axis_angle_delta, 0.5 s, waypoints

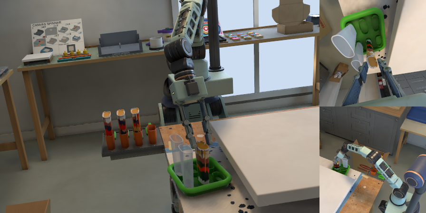R 750 -168 155, 50 6 -87, -13 99 0, 36. Base. Camera 1758 -414 632, -94 13 -33, 17 98 -10

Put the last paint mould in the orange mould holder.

position: 0.4 0.0 -0.6; rotation: -0.92 -0.39 -0.04 0.5; gripper: 2.7
base: 0.0 0.0 0.0
